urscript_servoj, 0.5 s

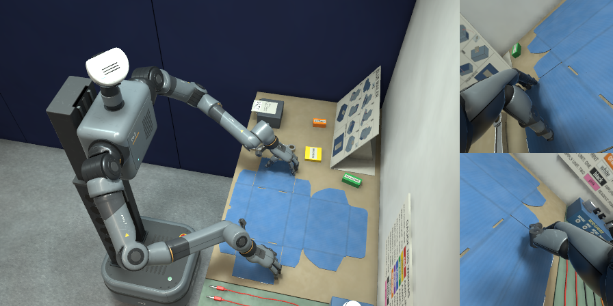R joints 28 47 -50 93 27 -57 53, 614 -225 820, -7 0 -100, 100 -1 -7, 6, tips 52 85 79, 29 107 123, 6 108 125, -18 107 121. L joints 21 41 -37 93 24 -60 42, 612 241 824, -7 0 -100, -100 0 7, 96, tips 17 13 122, 29 -106 123, 6 -107 124, -18 -107 121. Torso joints 707. Base. Camera 709 -998 2406, -16 62 -77, 97 23 -2
servoj([0.4956, 0.8239, -0.8685, 1.6226, 0.4644, -0.9867, 0.9228]) # right
rq_move(239) # right
set_thumb([0.052, 0.085, 0.079]) # right
set_index([0.029, 0.107, 0.123]) # right
set_middle([0.006, 0.108, 0.125]) # right
set_ring([-0.018, 0.107, 0.121]) # right
servoj([0.3687, 0.7087, -0.6405, 1.6177, 0.4208, -1.0478, 0.7267]) # left
rq_move(0) # left
set_thumb([0.017, 0.013, 0.122]) # left
set_index([0.029, -0.106, 0.123]) # left
set_middle([0.006, -0.107, 0.124]) # left
set_ring([-0.018, -0.107, 0.121]) # left
set_torso([0.707])
set_base([0.000, 0.000, 0.0000])

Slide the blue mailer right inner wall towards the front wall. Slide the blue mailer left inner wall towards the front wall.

servoj([0.3341, 0.9261, -0.8348, 1.8393, 0.3944, -1.0208, 0.9926]) # right
rq_move(254) # right
set_thumb([0.056, 0.086, 0.073]) # right
set_index([0.029, 0.106, 0.123]) # right
set_middle([0.006, 0.104, 0.124]) # right
servoj([0.2003, 0.7650, -0.6185, 1.8354, 0.3381, -1.0917, 0.7953]) # left
set_middle([0.006, -0.107, 0.125]) # left
set_base([0.000, 0.000, -0.0001])
